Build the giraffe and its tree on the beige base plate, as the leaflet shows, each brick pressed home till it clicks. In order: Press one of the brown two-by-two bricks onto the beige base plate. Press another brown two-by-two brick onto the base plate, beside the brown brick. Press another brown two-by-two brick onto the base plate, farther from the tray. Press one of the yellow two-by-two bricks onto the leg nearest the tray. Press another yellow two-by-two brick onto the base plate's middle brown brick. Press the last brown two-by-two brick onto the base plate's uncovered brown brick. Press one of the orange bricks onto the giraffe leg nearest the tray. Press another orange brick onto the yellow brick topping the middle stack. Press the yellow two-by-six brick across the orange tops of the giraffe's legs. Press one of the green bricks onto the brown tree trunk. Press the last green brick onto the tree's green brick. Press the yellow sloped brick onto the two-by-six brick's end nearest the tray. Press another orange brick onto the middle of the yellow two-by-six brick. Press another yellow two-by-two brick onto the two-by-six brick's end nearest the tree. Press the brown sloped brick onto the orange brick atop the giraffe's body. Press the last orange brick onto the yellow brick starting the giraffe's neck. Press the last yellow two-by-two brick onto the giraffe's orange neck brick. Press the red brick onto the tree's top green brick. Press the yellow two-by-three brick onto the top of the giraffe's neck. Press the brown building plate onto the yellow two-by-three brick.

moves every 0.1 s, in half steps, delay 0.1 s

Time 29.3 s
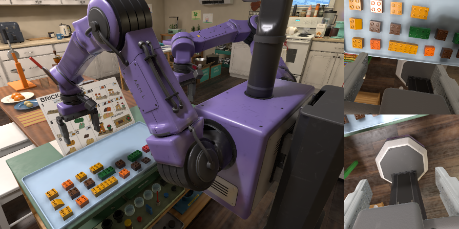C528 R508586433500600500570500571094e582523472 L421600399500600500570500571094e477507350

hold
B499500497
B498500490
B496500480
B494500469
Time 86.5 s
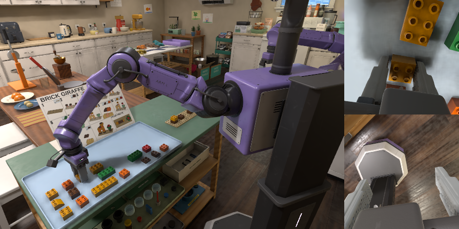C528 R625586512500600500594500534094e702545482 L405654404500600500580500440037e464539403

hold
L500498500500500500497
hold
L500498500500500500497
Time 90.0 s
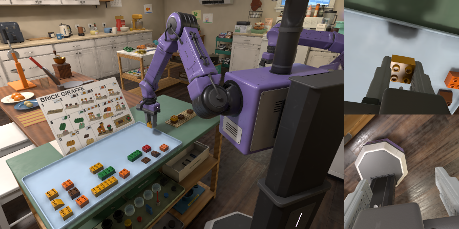C528 R625586512500600500594500534094e702544482 L472638484500600499578500437030e509517448

L589494607
L591498607
L591498607500502500500
L591500607
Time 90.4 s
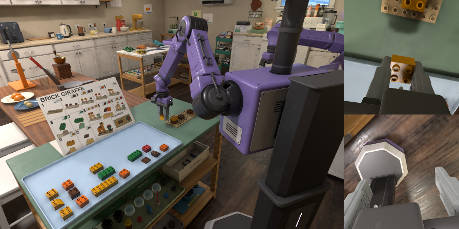C528 R625586512500600500594500534094e702544482 L488637502500600500577500436030e520521455

L589500607e525538533
L586502602502502500500e502540531
L577506594e493542529
L554520565e494540526
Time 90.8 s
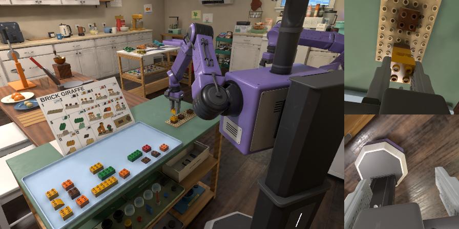C528 R625586512500600500594500534094e702544482 L503638520499600499577500436030e525528461

L530530538e493534520
L510526514
L503514503
hold
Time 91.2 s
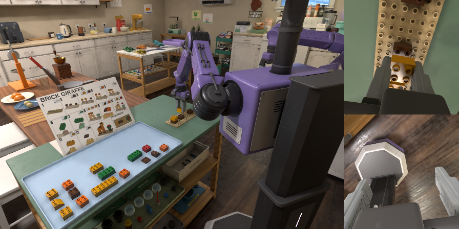C528 R625586512500600500594500534094e702544482 L511641529500600500576500435030e524534465

hold
hold
hold
hold
hold
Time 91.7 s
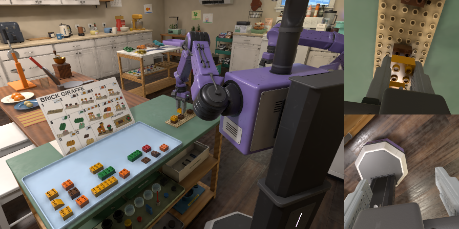C528 R625586512500600500594500534094e702544482 L511642529500600500576500435030e524534465

hold
L500510500
L498520500
L498528500
L498524500
L500518500
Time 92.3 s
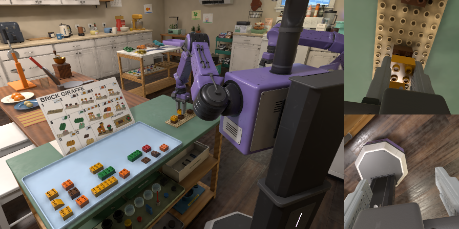C528 R625586512500600500594500534094e702544482 L511645529500600500576500435030e524536466

L500512500
L500508500
L500508500
L500510500
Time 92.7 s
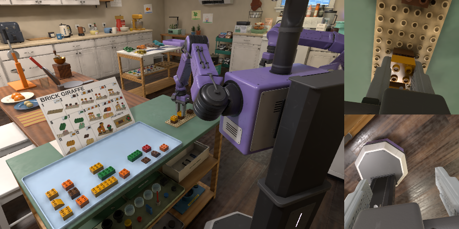C528 R625586512500600500594500534094e702544482 L511647529500600500576500435030e524537467

L500514500
L500518500498500500500
L500524498498500499500
hold
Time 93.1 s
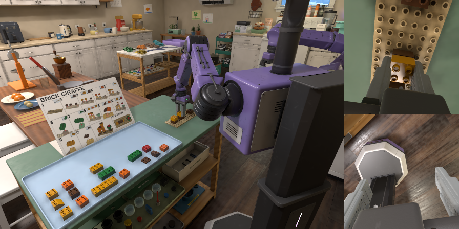C528 R625586512500600500594500534094e702544482 L511648529499600500576501435030e523538467

hold
hold
L500510498
L500502500500500500514
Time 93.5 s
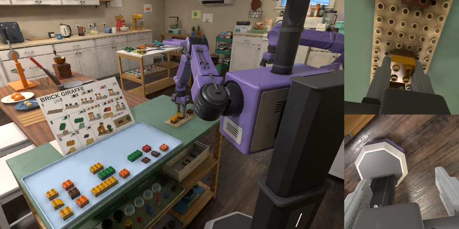C528 R625586512500600500594500534094e702544482 L511648529500600500576500435030e523539468

L500500500
L500498500
hold
hold
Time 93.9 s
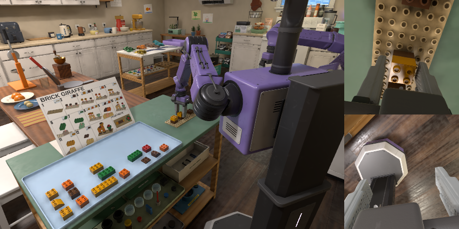C528 R625586512500600500594500534094e702544482 L510649529500600500576500435044e523538467

hold
hold
L500480500
L497458495
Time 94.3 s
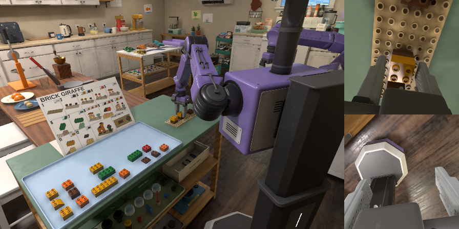C528 R625586512500600500594500534094e702544482 L511648529500600500576500435044e523538467

L481438472
L462438446
L440456416
L427480399
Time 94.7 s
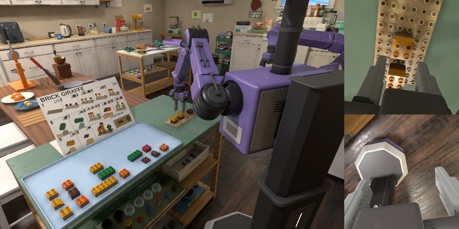C528 R625586512500600500594500534094e702544482 L507639524500600500576500435044e522531463

L420498388
L420504386
L420504386498502500500e455464452
L420504386e454468450
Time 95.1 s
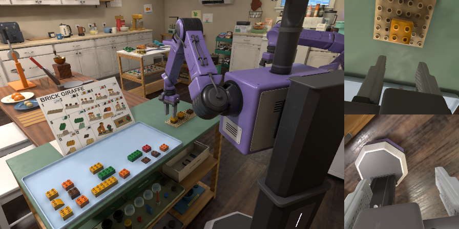C528 R625586512500600500594500534094e702544482 L493638505500600500576500435044e515521454

L420504386e452472448
L420504386e447476445
L420504386e446480443
L420504386500502500500e448484441
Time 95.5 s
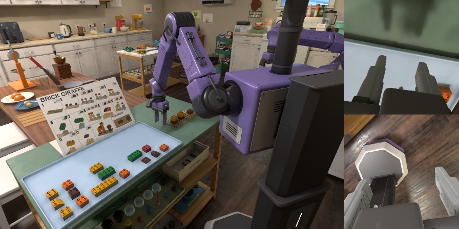C528 R625586512500600500594500534094e702544482 L480638486500600500576500434044e506516445

L420504386e447488439
L420504388e449492437
L420504388
L420504388
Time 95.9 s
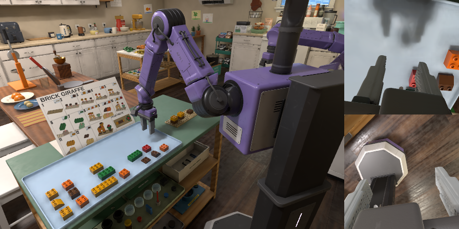C528 R625586512500600500594500534094e702544482 L466639467500600501575500434044e497513434

L420504386
L420504386
L418504387498502500500
L418504387
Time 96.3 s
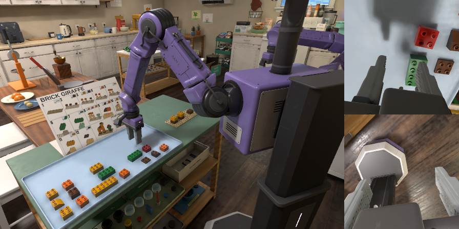C528 R625586512500600500594500534094e702544482 L452640447500600501575500434044e488513421

L418502387
L418504387e473516449
L418502387e477516467
L418502387e477520483
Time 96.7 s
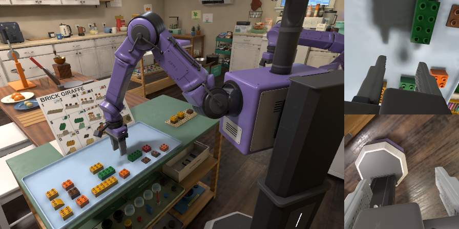C528 R625586512500600500594500534094e702544482 L439641428501600501574500433044e481516408

L418502387e474524486
L418504387499502502500e471530491
L418504387e467536492
L418502389e465540492
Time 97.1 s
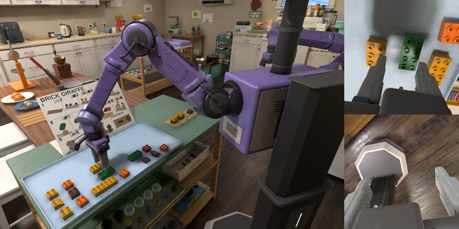C528 R625586512500600500594500534094e702544482 L425641408500600500574500433044e477520405

L421502390e463546493
L426502397e463550491
L442502416e467546492
L456502439e477534489
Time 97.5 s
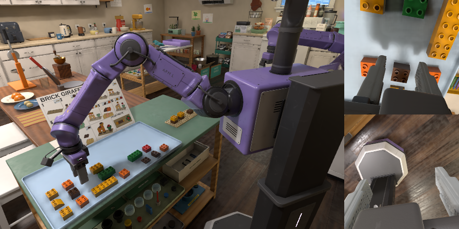C528 R625586512500600500594500534094e702545482 L411642390500600500574500432044e471528403

L475500465e487520491
Le494510493
L499498496500500500500
hold
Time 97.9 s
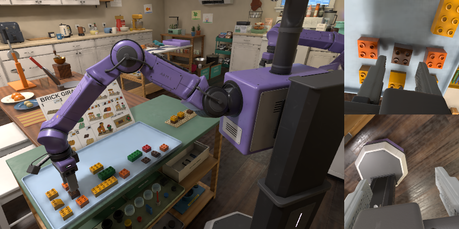C528 R625586512500600500594500534094e702545482 L407642384500600500574500432044e468532402

hold
L498514500500502500497
L498528500500502500496
L500544500
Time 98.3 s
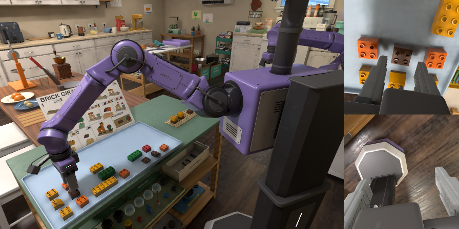C528 R625586512500600500594500534094e702545482 L407643384500600500573500432040e468532402

L500552500500502500497
L502550500
L502542500
L500524500
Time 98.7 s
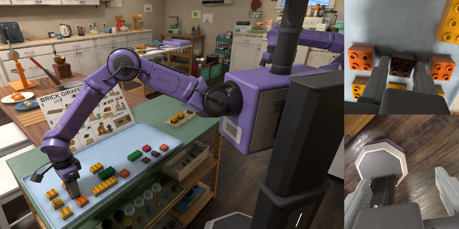C528 R625586512500600500594500534094e702545482 L407651384501600500573500431037e465537400

hold
hold
L500500500500500502497
L500500500500500500496
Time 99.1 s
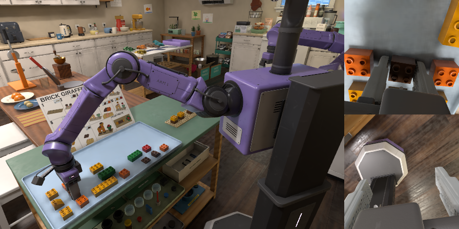C528 R625586512500600500594500534094e702545482 L407654384500600500572500431036e464539400

hold
L500498500500500500497
hold
L500500500500500500497
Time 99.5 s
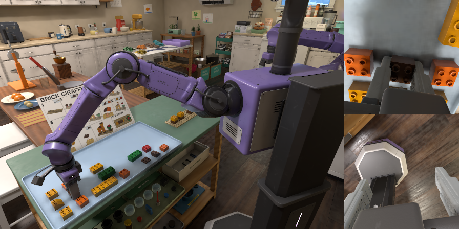C528 R625586512500600500594500534094e702545482 L407654384500600500572500431031e464539400

hold
hold
L500500500500500500508
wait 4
L500478500500500500490
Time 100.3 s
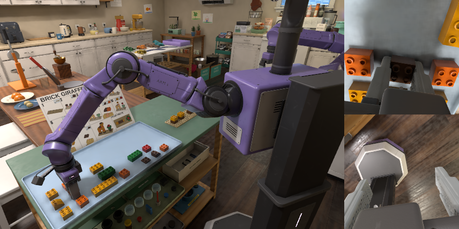C528 R625586512500600500594500534094e702545482 L407654384500600500572500431031e464539400

L503456503
L519432524
L537426548
L559444578500498500500e546430559
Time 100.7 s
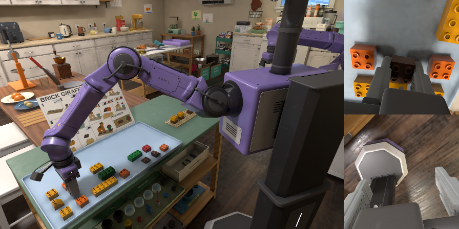C528 R625586512500600500594500534094e702545482 L407648385500600500572500431030e466535401

L573468599
L582490611
L583496617
L585498617
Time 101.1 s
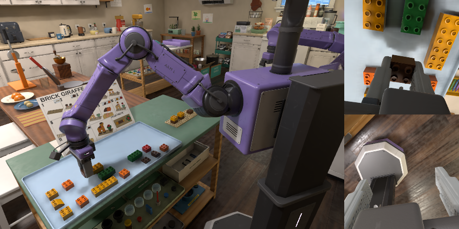C528 R625586512500600500594500534094e702544482 L418640400499600500573500432030e474524411

L585496615
L585496615
L585496615500498498500e556478568
L585498615e561482569
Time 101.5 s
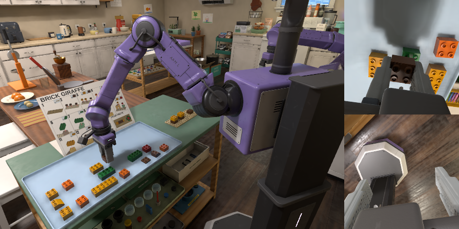C528 R625586512500600500594500534094e702544482 L433640419499600500573500432030e483517421

L585498615e562486567
L585498615502498500500e565488560
L583496615e566492558
L583496615e568496555
